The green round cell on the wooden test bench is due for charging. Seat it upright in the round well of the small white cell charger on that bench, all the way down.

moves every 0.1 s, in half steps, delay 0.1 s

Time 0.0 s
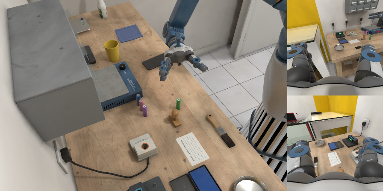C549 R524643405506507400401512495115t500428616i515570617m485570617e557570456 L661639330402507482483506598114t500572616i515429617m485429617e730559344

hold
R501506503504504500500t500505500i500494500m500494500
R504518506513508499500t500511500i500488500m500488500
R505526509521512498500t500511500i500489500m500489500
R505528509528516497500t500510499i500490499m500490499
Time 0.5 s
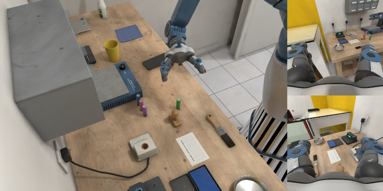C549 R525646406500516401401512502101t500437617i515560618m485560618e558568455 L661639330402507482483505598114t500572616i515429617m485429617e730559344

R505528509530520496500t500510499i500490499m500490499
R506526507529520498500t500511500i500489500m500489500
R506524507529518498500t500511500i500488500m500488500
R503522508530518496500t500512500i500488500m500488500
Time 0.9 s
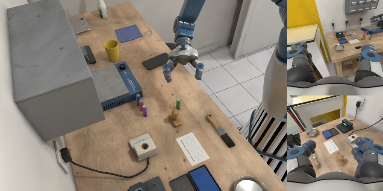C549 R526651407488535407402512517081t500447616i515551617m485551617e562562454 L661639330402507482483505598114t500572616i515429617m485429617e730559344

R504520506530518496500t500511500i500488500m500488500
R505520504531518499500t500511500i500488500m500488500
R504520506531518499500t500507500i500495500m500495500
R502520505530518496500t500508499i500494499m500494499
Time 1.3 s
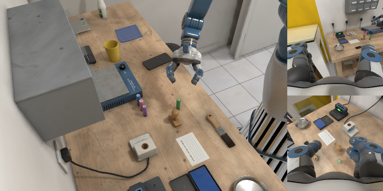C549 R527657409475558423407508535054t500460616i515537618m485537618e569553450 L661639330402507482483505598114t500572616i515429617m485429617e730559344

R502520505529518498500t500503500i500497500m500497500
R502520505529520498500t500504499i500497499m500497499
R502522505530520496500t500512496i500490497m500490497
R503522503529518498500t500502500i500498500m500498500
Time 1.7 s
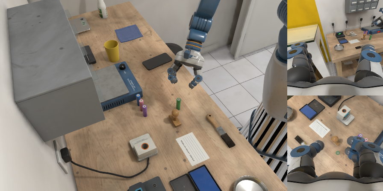C549 R527661410468573439412501548047t500465616i515534617m485534617e572550447 L661639330402507482483505598114t500572616i515429617m485429617e730559344

R503522503529518498500t500505499i500496500m500496500
R500522504529518498500t500496501i500502501m500502501
R500524504530520496500t500497501
R502528505530520496500
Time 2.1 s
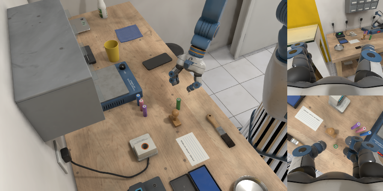C549 R527667411462586466421489560041t500468615i515531617m485531617e573548441 L661639330402507482483505598114t500572616i515429617m485429617e730559344

R502530505528518497500
R502532505526516496500
R498526505522514499500
R497516503513508501500
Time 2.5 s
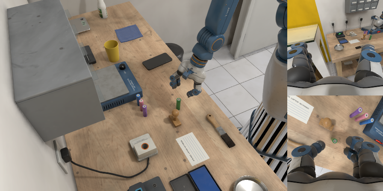C549 R528673411462591485427480566043t500466616i515532617m485532617e572549428 L661639330402507482483505598114t500572616i515429617m485429617e730559344

R497508501506504501500
R498506504e501508474
R499504502
hold
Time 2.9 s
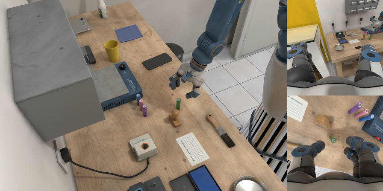C549 R528675412461592491429477567043t500466616i515532617m485532617e573552416 L661639330402507482483506598114t500572616i515429617m485429617e730559344

hold
R500500500
hold
R498504499t500504500i500497500m500497500
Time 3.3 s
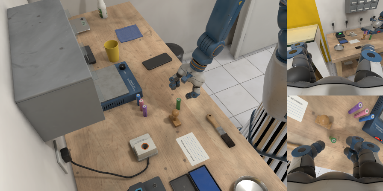C549 R528675412461592491429477567043t500466616i515532617m485532617e573552416 L661639330402507482483505598114t500572616i515429617m485429617e730559344

R497516501t500505500i500496500m500496500
R495532502e481530470
R490550502t500505500i500496500m500496500e474548451
R489556500i500496500m500496500e471556448
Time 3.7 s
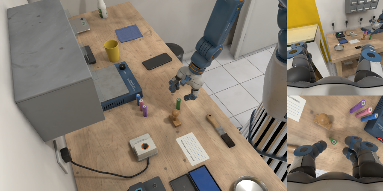C549 R526682412461592491429477567035t500471616i515529617m485529617e569558410 L661639330402507482483506598114t500572616i515429617m485429617e730559344

R491550500i500496500m500496500e476552455
R496536500t500503499i500498500m500498500e485542465
R497522501t500501500i500500501m500500501e493526475
R500512500t500502500i500499500m500499500e498516484
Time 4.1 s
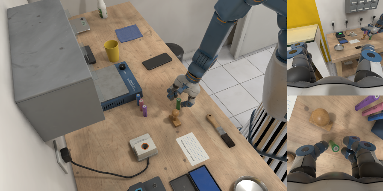C549 R525691412461592491429477567029t500474615i515526617m485526617e565568402 L661639330402507482483505598114t500572616i515429617m485429617e730559344

R500506500t500506498i500495498m500495498e501510487
Rt500500501i500499500m500499500e502506490
hold
R500500500t500497501i500501501m500501501
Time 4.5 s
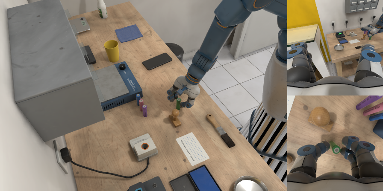C549 R525692412461592491429477567026t500475616i515524617m485524617e565569400 L661639330402507482483505598114t500572616i515429617m485429617e730559344

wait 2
Rt500505500i500496500m500496500
Ri500490500m500490500
Rt500505500i500495500m500495500
Rt500505500i500494500m500494500
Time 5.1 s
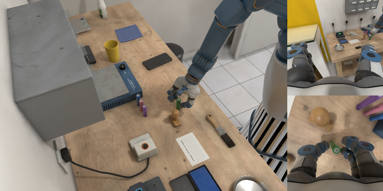C549 R525692412461592491429477567020t500478616i515520618m485520618e565569400 L661639330402507482483505598114t500572616i515429617m485429617e730559344

Rt500505500i500495500m500495500
Rt500502499i500497499m500497499
Rt500501500
Rt500502499i500498499m500498499
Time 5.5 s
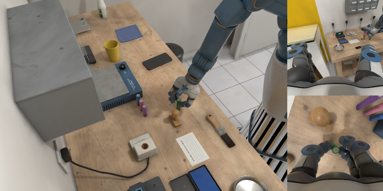C549 R525692412461592491429477567012t500482616i515516618m485517618e565569400 L661639330402507482483505598114t500572616i515429617m485429617e730559344

Rt500504498i500497499m500496499
hold
R499494502
R499482502m501496498
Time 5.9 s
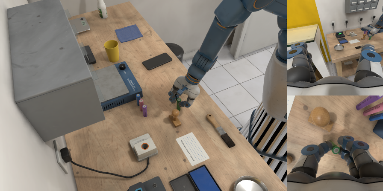C549 R525692412461592491429477567009t500483615i515513616m484516618e565569400 L661639330402507482483505598114t500572616i515429617m485429617e730559344

R498466499
R496448500
R491440500
R489448500
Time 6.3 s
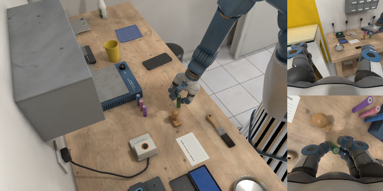C549 R524683412461592491429477567009t500483615i515513616m484516618e570559406 L661639330402507482483505598114t500572616i515429617m485429617e730559344

R489462500
R492478499
R496490498
hold
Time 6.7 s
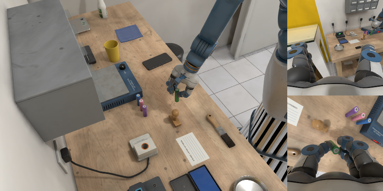C549 R522676411461592491429477567009t500483615i515513616m484516618e572554411 L661639330402507482483505598114t500572616i515429617m485429617e730560344

hold
R486494498
R470490493500498500500
R448490484500494500500
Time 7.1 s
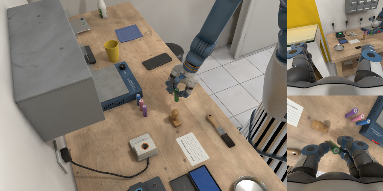C549 R519675411461592491429477567009t500483615i515513616m484516618e571554414 L661639330402507482483505598114t500572616i515429617m485429617e730559344

R432488472502492501500
R424486455502490501500
R424488440501486503500t500502499m503496498e463530545
R430490425501484503500e465536515
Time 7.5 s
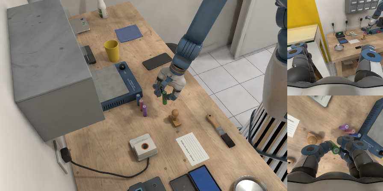C549 R507673404462592489425476562009t500483615i515513616m484516618e566557422 L661639330402507482483505598114t500572616i515429617m485429617e730559344

R446496410502484501500e468540493
R460498403502486501500
R471500402502486501500
R480500402501486503500
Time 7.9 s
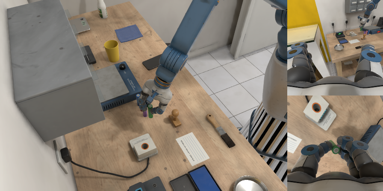C549 R493672383462592486418474552009t500483615i515513616m485516618e557568420 L661639330402507482483505598114t500572616i515429617m485429617e730559344

R487502407501488503500
R495506423501492503500
R498508445500496500500
R499508467500498500500
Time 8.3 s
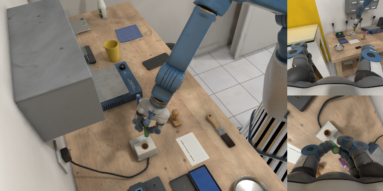C549 R491673364462591485415473545009t500483615i515513616m485516618e555575412 L661639330402507482483505598114t500572616i515429617m485429617e730559344

R501506483
R501502492
R500500496
hold
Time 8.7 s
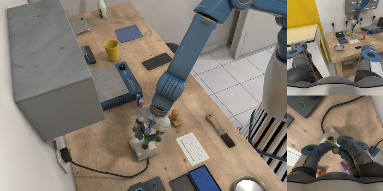C549 R491674360463591484415473545009t500483615i515513616m485516618e555577410 L661639330402507482483505598114t500572616i515429617m485429617e730559344

R500500500
hold
hold
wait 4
R496504500
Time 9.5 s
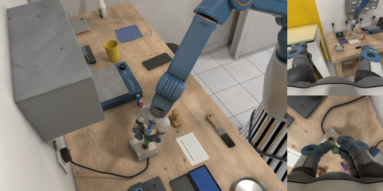C549 R490675360463591484415473545009t500483615i515513616m485516618e555577410 L661639330402507482483505598114t500572616i515429617m485429617e730559344

R491512500m500496498
R491518500
R493522501
R497522501
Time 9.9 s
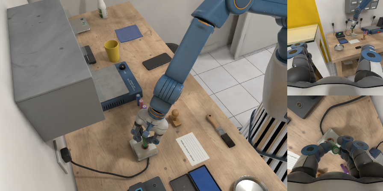C549 R489678360463591484415473545009t500483615i515513616m484516618e554580410 L661639330402507482483505598114t500572616i515429617m485429617e730559344

R500518500
hold
hold
hold
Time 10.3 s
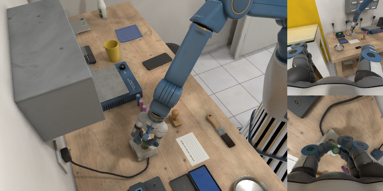C549 R489681360463591484415473545009t500483615i515513616m484516618e553582409 L661639330402507482483505598114t500572616i515429617m485429617e730559344

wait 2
Rm502496498
R500504500
R500514500
R499522502e499514488
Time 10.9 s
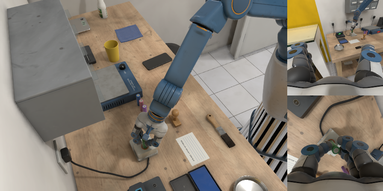C549 R489682360463591484415473545009t500483615i515513616m485516618e553583409 L661639330402507482483505598114t500572616i515429617m485429617e730559344

R499528502
R502526501
R501518503
R500510500
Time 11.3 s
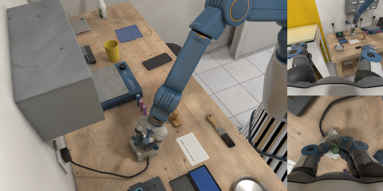C549 R489688360463591484415473545009t500483615i515513616m485516618e552587407 L661639330402507482483505598114t500572616i515429617m485429617e730559344

R500504500
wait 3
Rt500501500m501498499
R499498502t500499500m500499500
Ri500501500m500501500
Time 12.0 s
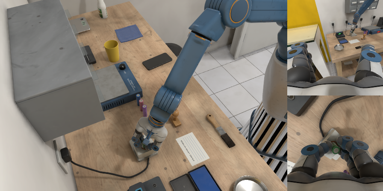C549 R489688360463591484415473545009t500483615i515513616m485516618e552587407 L661639330402507482483505598114t500572616i515429617m485429617e730559344

R500496500t500498500i500502500m500502500
R502488501t500498500i500503500m500503500
R502476501t500497500i500504500m500503500
R502460501t500491500i500511501m500509500
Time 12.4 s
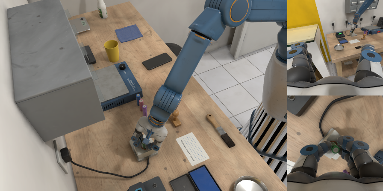C549 R488686360462591484415473545013t500480616i515514616m484518618e553585407 L661639330402507482483505598114t500572616i515429617m485429617e730559344

R505448502t500486500i500516501m500513499
R509434504t500482500i500520501m500518499
R511426505t500484500i500519501m500517500
R511430505
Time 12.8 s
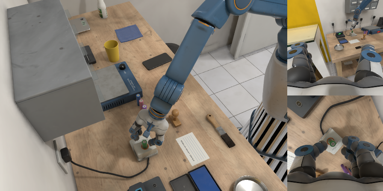C549 R490674361462591484415473545041t500466616i515530617m484531617e556575412 L661639330402507482483505598114t500572616i515429617m485429617e730559344

R511442505e518460513
R507458503
R505472502
R504486502
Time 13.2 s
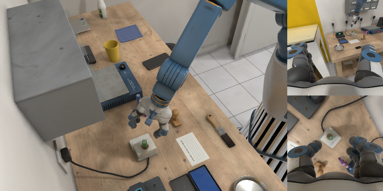C549 R492662361462591484415473545058t500458616i515540618m484540618e559568414 L661639330402507482483505598114t500572616i515429617m485429617e730559344

hold
hold
hold
hold
